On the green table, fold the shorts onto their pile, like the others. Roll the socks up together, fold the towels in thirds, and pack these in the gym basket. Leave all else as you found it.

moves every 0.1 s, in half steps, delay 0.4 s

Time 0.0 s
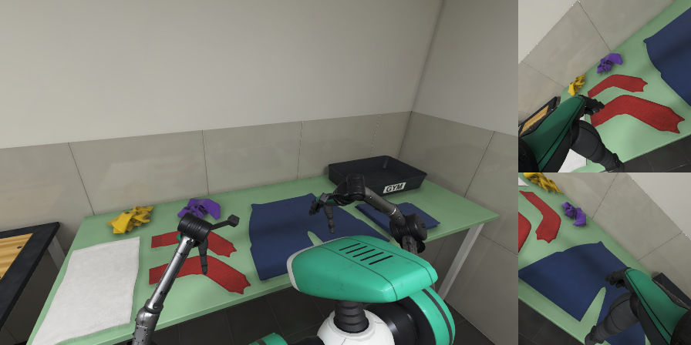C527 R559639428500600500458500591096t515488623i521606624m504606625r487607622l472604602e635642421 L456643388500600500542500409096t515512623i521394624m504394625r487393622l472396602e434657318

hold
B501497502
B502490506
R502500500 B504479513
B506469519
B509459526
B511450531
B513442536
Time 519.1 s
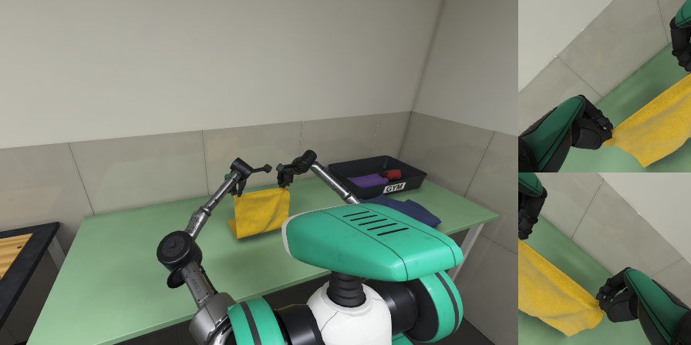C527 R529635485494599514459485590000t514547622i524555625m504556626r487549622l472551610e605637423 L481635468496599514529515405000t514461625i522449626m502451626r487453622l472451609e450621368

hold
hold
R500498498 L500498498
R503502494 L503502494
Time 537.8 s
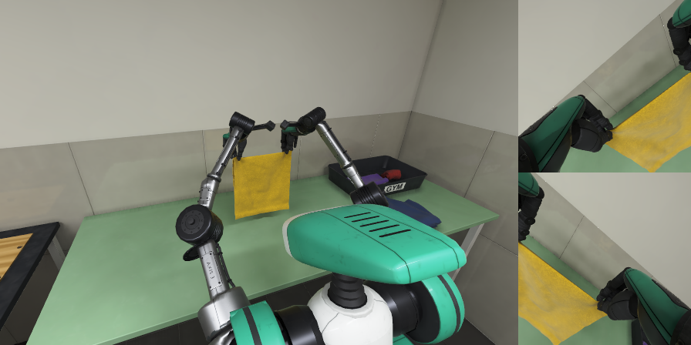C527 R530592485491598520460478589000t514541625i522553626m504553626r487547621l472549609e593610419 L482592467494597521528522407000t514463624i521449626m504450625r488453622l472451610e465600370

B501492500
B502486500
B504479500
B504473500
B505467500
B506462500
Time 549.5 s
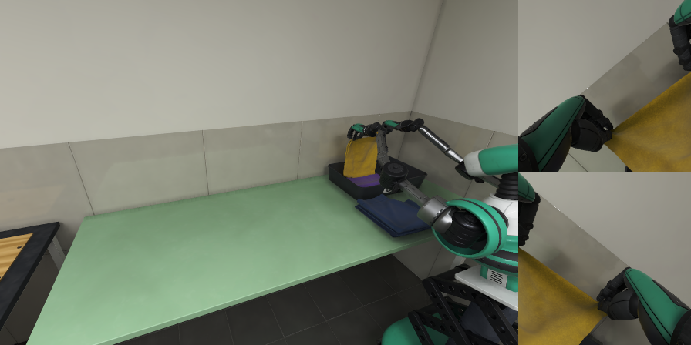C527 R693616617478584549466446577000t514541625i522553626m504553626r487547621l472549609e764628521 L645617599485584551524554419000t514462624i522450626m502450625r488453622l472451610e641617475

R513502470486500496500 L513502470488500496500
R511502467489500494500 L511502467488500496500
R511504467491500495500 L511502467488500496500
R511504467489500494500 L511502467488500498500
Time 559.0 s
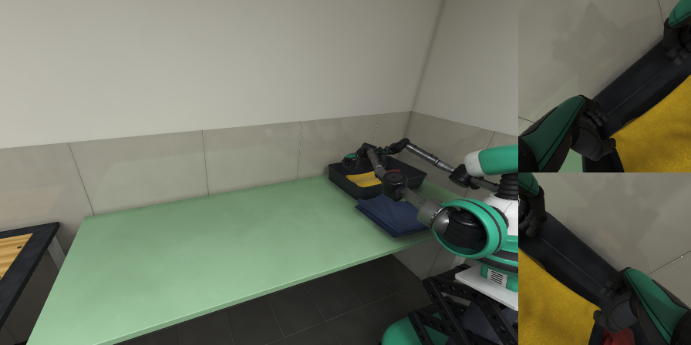C527 R695663611496599510459489591032t515524624i521570626m504570625r488570621l472573609e758638519 L647664592497599511527511404032t515477625i521430626m504430625r488429622l472428609e649630480

R504478486 L500478486
R501488494 L501490494
L500496498
hold
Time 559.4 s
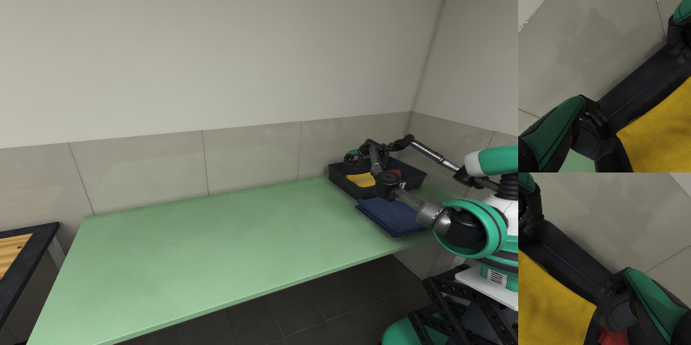C527 R696656606495599513460486591032t515524624i521570626m504570625r488570621l472573609e765638521 L647656587496599513528514405032t515477625i521430626m504430625r488429622l472428609e638628475

hold
hold
R504494488502498502500t500496500i500504500m500504500r500504500l500504500 L502494490502502500500t500503500i500497500m500496500r500496500l500496500
R508488477504498503500t500490500i500509500m500509500r500510500l501508500 L504488476504502501500t500509500i500491500m500491500r500491500l500491500
R514480464506498503500t500486500i500514500m500514500r500514500l500513500 L502480460506502501500t500514500i500486500m500486500r500488500l500486500
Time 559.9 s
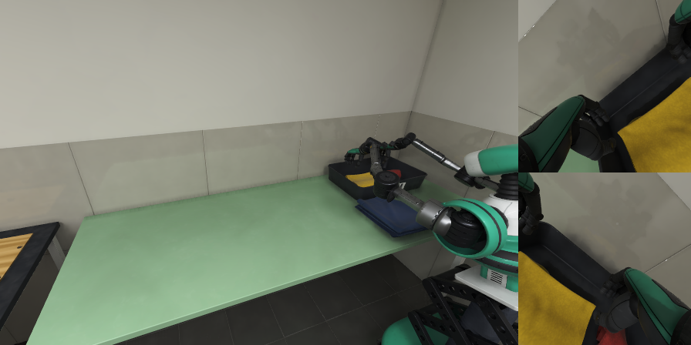C527 R696654605495599512460487591032t515524624i521570626m504570625r488570621l472573609e766638521 L646654586496599513528514405032t515477625i521430626m504430625r488429622l472428609e636627474

R516476452506498503500t500483500i500516500m500516500r500516500l501512500 L504474450506502503500t500517500i500484500m500484500r500486500l500484498
R516474446506498503500t500483500i500517500m500517500r500516500l500512498 L504472446506504503500t500518500i500483500m500483500r500483500l500485496
R516474446506498503500t500483500i500517500m500517500r500517500l500512496 L507474444508504501500t500517500i500483500m500483500r500482499l500486495
R516476446506498503500t500484498i500515498m500516500r500515500l500512495 L505476444508504501500t500516498i500485498m500484500r500484499l500488495e452496456
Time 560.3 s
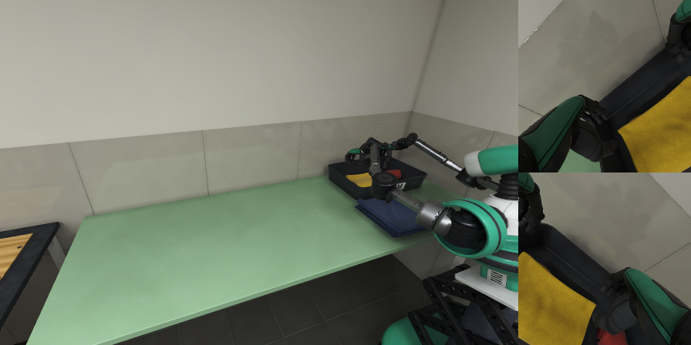C527 R697652602493599514459484590045t515517624i521577626m504577625r488578621l473579609e769639521 L647653583496599515527515405044t515482625i521423626m504423625r488423622l472421610e633627473

R517478444506498503500m500510500l500509496 L505478442506502501500r500489499
R517478444506498503500r500505500l499506497 L505478442506502501500r500495500
R514482446506498503500 L505482442506502501500
R514484446506498503500 L503484442506504501500
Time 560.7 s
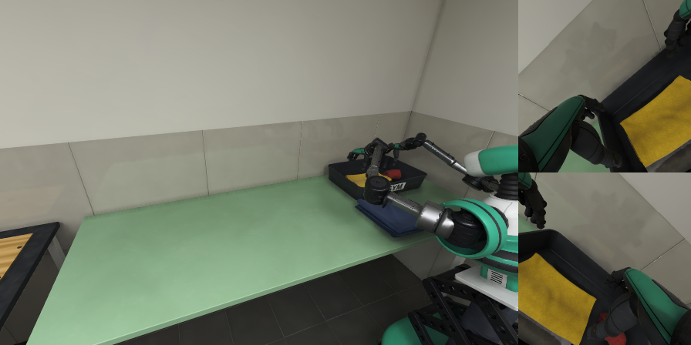C527 R700647592491598519458479588090t515494625i521600626m504599625r488600622l473596606e778643521 L648647572495598521525521406091t515506625i521399626m504401626r488401622l472400605e623628465

R513486445505500505500 L503486442506504501500
R513486443505500505500e533502493 L503486440506502501500
R513484443506498503500 L505486440506502503500
R515486444506498501500 L505486440506502503500e474496458
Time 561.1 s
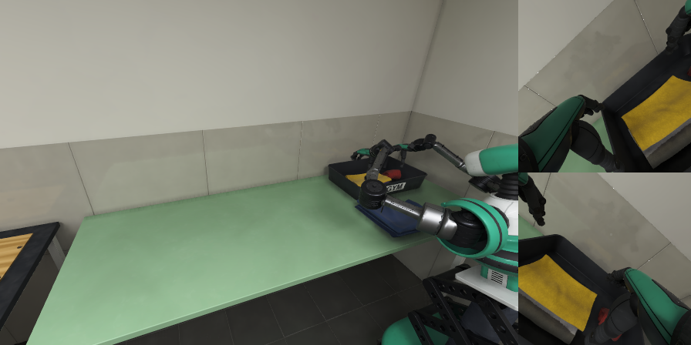C527 R703643581489596524458474587096t515488623i521606624m504606625r488607622l472604602e786645519 L649643561494596526523527406096t515512623i521398625m504394625r488393622l472397603e615628456

R512486447506498503500 L505486444506502501500e476494456
R508490459 L502490458504502501500
R506492475 L502492474502502500500
R504498488500500500500 L502498488
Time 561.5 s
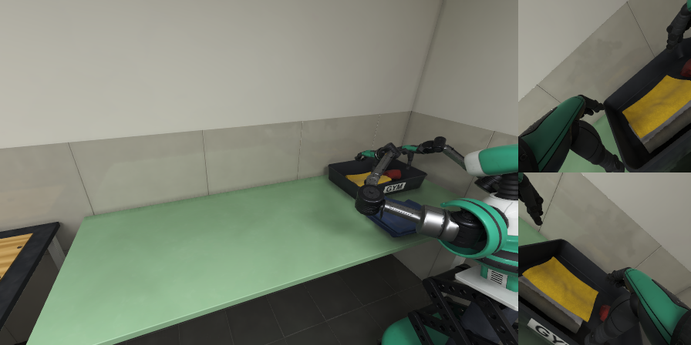C527 R706640570486595528458468585096t515487623i521606624m504606625r488607622l472604602e793646518 L649641549493595531521532407096t515512623i521398625m504394625r488393622l472397603e608629448

hold
hold
hold
hold
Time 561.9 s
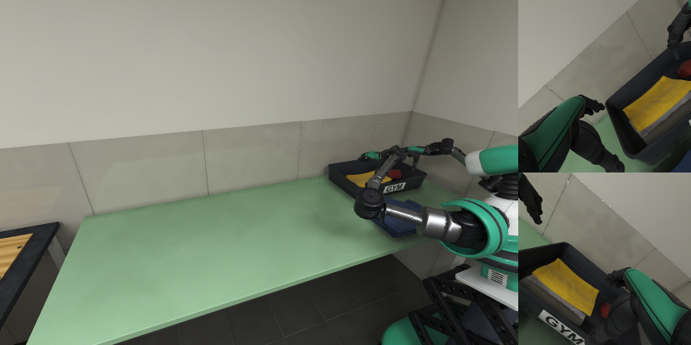C527 R707639562484594531458466584096t515487623i521606624m504606625r488607622l472604602e797647516 L650639541493594534520535408096t515512623i521398625m504394625r488393622l472397603e605628441

hold
hold
hold
hold
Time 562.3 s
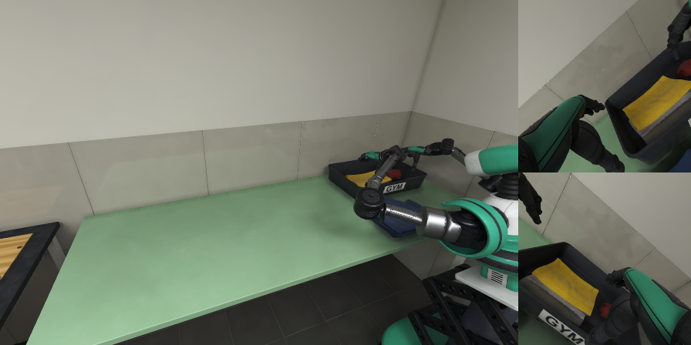C527 R707639562484594531458466584096t515487623i521606624m504606625r488607622l472604602e797647516 L650639541493594534520534408096t515512623i521398625m504394625r488393622l472397603e604628440

hold
hold
R500500500
hold
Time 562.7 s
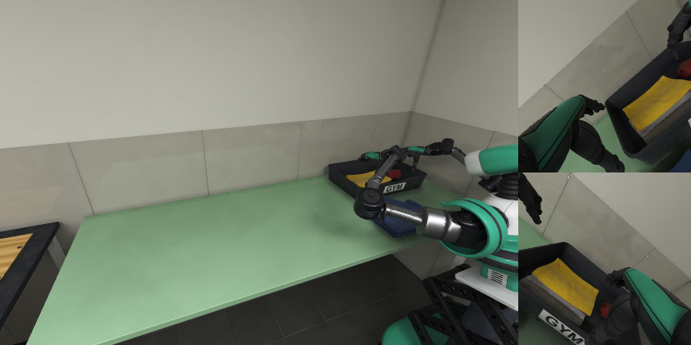C527 R707639562484594531458466584096t515487623i521606624m504606625r488607622l472604602e797647516 L650639541493594533520534408096t515512623i521398625m504394625r488393622l472397603e604628440

hold
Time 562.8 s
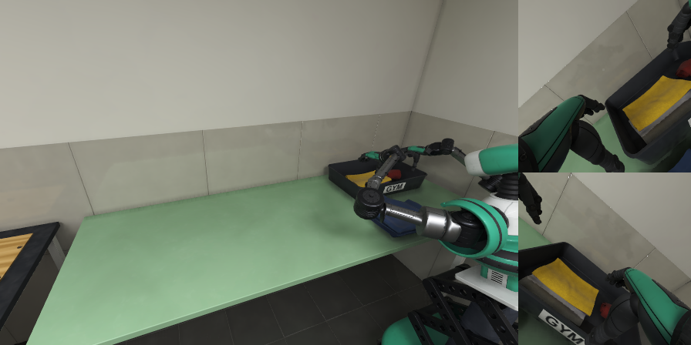C527 R707639562484594531458466584096t515487623i521606624m504606625r488607622l472604602e797647516 L650639541493594534520534408096t515512623i521398625m504394625r488393622l472397603e604628440

hold
hold
hold
hold
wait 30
done
